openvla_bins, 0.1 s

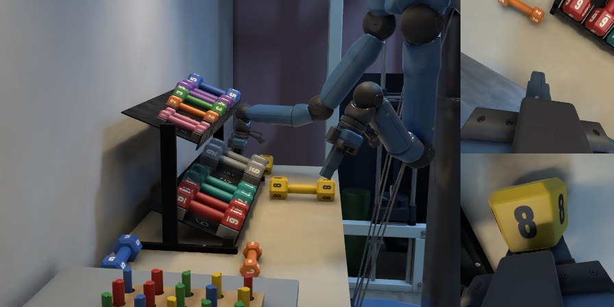R 24 54 2475, -14 96 23, 16 -20 97, 37. L 248 51 1581, -47 88 7, -23 -20 95, 0. Base. Camera 587, 0 -98 -21

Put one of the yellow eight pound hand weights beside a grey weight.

129 123 127 129 126 135 72 128 128 128 128 128 128 0 128 128 128
